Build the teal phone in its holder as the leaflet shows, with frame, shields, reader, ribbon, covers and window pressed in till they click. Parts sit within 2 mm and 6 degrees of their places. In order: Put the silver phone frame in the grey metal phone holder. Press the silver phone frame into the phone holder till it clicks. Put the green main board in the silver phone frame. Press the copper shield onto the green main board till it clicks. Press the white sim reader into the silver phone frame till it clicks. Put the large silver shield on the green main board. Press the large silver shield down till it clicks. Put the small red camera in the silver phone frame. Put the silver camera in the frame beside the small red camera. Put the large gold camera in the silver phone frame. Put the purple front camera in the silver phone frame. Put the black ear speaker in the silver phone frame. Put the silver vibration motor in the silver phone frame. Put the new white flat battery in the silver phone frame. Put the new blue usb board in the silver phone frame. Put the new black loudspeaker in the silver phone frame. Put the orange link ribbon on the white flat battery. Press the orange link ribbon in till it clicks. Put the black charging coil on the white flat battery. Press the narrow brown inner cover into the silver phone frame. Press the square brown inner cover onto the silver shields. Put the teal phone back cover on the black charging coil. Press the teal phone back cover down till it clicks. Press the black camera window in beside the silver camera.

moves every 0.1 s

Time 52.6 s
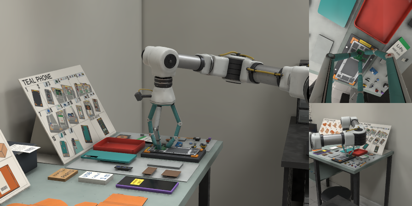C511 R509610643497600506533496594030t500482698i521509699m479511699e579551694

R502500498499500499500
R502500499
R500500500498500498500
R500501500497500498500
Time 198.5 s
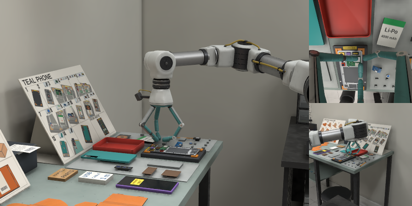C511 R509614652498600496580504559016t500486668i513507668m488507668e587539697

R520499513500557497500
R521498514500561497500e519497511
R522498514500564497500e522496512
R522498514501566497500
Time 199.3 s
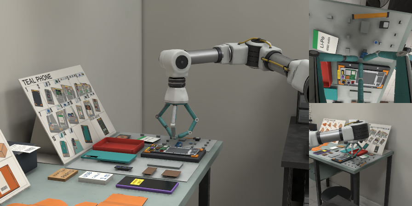C511 R522614660499600498575499434016t500486668i513507668m488507668e601538704

R522498514501565498500e522499509
R521498513501563498500e520500508
R520498512501559499500e521501508
R518498511501555499500e519501507
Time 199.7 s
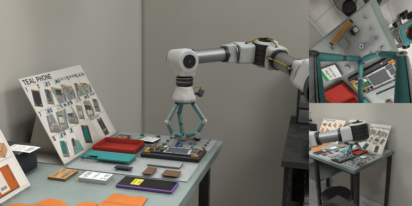C511 R530614665500600499506499400016t500486668i513507668m488507668e608537706

R516498510501550499500e517501506
R514498509500544499500e515501505
R513499507500537499500
R511500506500529500500
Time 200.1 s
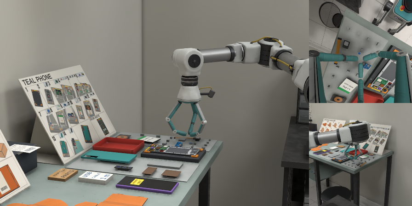C511 R534614668500600499459499409016t500486668i513507668m488507668e614537708

R508500504501522500500
R505501502501514500500
R502502500
R501502499
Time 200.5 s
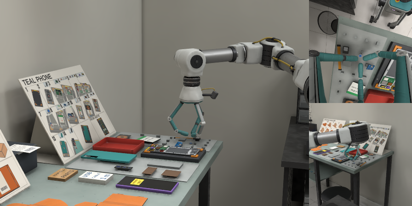C511 R536614669500600500445500416016t500486668i513507668m488507668e616537708

R501502499500501500500
hold
hold
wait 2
R501500499
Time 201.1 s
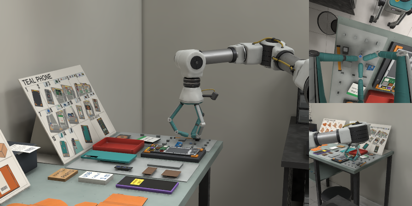C511 R536615669500600500445500417016t500486668i513507668m488507668e616538708

R501501499
R501505499
R501509498
R501512498
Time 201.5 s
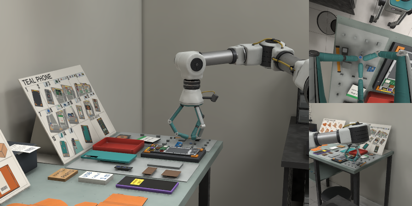C511 R536617669500600500445500417016t500486668i513507668m488507668e616538709

R501513499
R500511499
R500509499
hold
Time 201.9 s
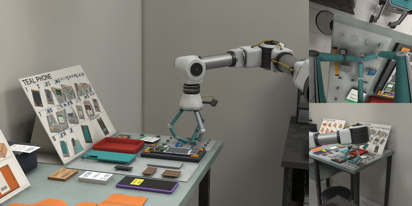C511 R536621669500600500445500417016t500486668i513507668m488507668e615540709

hold
hold
Rt500503500i497499500m502498500
Rt500505500i495497500m504497500
Rt500505500m504497500
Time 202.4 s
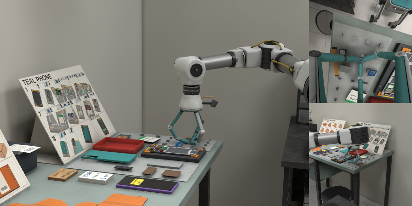C511 R536622669500600500445500417009t500490668i509506668m491505668e615540709

Rt500505500i496497500m505498500
Rt500501499i499499499m501500499
Rt500502498i496497497m504498497
Rt500504497i493496495m507496495
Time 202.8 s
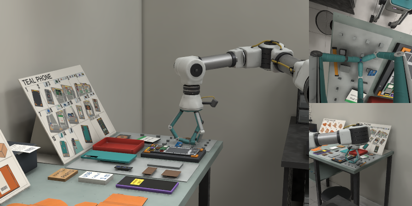C511 R536621669500600500445500417006t500491667i509505668m491505668e615540709

R501499499t500505497
Ri492495496m508496496
Rt500506496i492495495m509495495
hold
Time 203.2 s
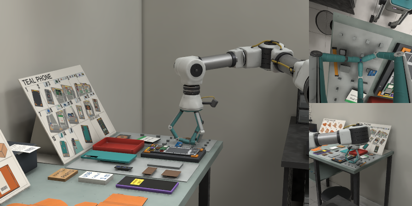C511 R536621669500600500445500417006t500491667i508505667m491505668e615540709

hold
R501495499
R501491499
R501485498
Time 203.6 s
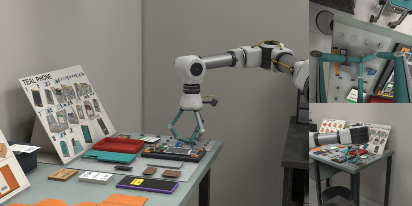C511 R536620670500600500445500417006t500492666i508505667m491505668e615540709

R500481495
R500480486
R500483474e489490495
R500488459e481488492
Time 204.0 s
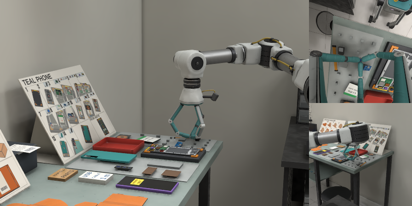C511 R536615666500600500445500417006t500491666i509505667m491505668e614538708

R500493447e472488488
R500497437e464489484
R500498432e460489481
R500499432e458490478
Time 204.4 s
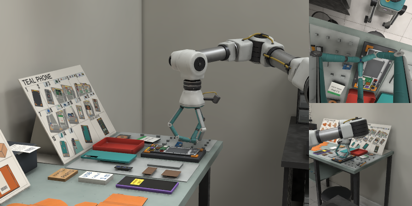C511 R534614645500600500445500417006t500491666i509505667m491505668e603533704

R500499436e460491477
R501500446e466494479
R501501458e474496483
R501502474
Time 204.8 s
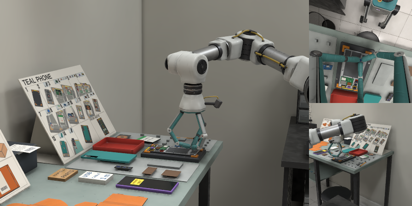C511 R533614629500600501444501417006t500491666i509505667m491505667e590530697

R501502486
R501502494
hold
hold
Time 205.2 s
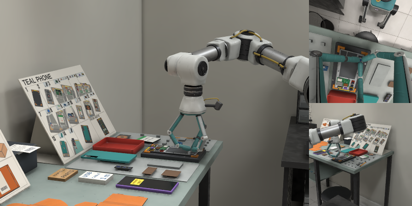C511 R533615626500600500444500417006t500491666i509505667m491505667e588530695

hold
hold
R500500499498500503500
R500501499497500506500
R500502499495500508500
